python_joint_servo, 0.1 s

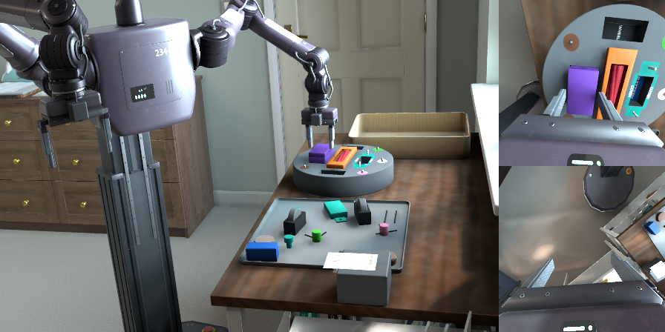R joints -10 134 22 118 -72 41 138, 399 -314 400, 0 0 -100, 0 100 0, 110. L joints 70 132 -108 104 -55 5 3, 80 610 120, 0 0 -100, 85 52 0, 61. Torso joints 757. Base. Camera 1628 -737 778, -78 53 -33, 58 81 -9
right.servo_j([-0.168, 2.347, 0.385, 2.061, -1.261, 0.723, 2.402])
right.gripper.move(0.110)
left.servo_j([1.227, 2.304, -1.888, 1.818, -0.957, 0.089, 0.052])
left.gripper.move(0.061)
torso.move(0.757)
base.move(0.000, 0.000, 0.000)

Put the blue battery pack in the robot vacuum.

left.servo_j([1.226, 2.320, -1.827, 1.871, -1.014, 0.079, 0.055])
